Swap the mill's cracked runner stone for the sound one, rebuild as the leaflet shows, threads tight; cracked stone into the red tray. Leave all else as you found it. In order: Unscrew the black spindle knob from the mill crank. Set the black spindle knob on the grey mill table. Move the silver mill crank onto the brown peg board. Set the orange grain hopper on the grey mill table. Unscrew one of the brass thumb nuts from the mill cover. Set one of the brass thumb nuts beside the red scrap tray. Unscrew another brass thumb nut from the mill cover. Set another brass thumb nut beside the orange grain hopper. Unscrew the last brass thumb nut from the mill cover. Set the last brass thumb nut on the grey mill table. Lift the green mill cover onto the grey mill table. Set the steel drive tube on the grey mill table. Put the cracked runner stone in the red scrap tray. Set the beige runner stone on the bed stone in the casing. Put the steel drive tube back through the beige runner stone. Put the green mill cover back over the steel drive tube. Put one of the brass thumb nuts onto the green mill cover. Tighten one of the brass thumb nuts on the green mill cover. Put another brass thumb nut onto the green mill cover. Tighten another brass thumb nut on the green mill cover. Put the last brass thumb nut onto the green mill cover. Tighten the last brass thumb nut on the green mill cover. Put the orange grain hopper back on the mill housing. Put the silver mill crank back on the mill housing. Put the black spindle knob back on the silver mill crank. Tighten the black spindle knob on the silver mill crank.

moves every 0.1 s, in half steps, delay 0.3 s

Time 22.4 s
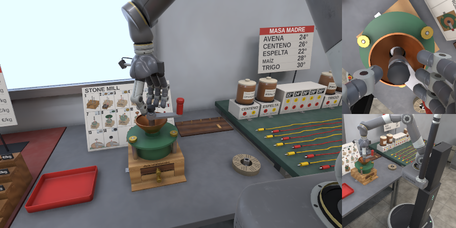C527 R484566397501600503531497595050t500463676i530535678m500536678r470536678e546460329

R500498500497400500500
R498500501499402498500
R497500500499402498500
R499500498499400498500
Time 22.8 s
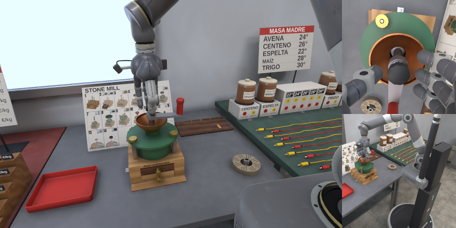C527 R483566397499600502456498590050t500463676i530535678m500536678r470536678e550460331

R500500500499400498500
R492500499499400498500
R479500496499398498500
R474500503500420500500
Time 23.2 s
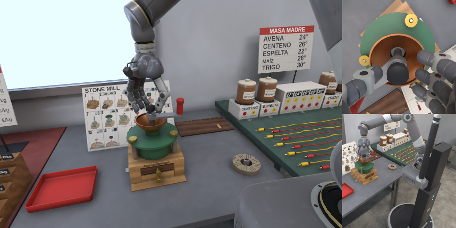C527 R483566397500600500406499534050t500463676i530535678m500536678r470536678e552461335

R475500520500462500500t500501500
R469500525
R463502518t500506500
R460500504t500507500
